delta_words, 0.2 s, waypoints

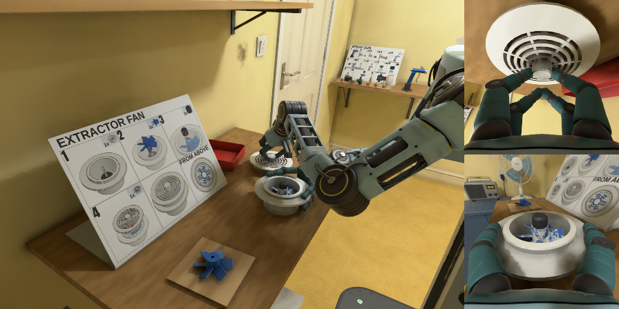R 164 477 734, -80 11 -58, -59 -1 81, 112, tips 20 -69 129, 19 70 129, -19 70 130, -19 -70 129. L 144 467 959, -16 83 53, -96 0 -28, 22, tips 18 20 130, 19 -19 131, -19 -4 131, -19 5 131. Base. Camera 520, 1 45 89, 100 -2 0

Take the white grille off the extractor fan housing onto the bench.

R down 5 away 1 tipaway 0t498501501i500501499m500501500r500500500 L down 1 tipaway 0 close 15t500477489i501538474m500535470r500465470 B500500500
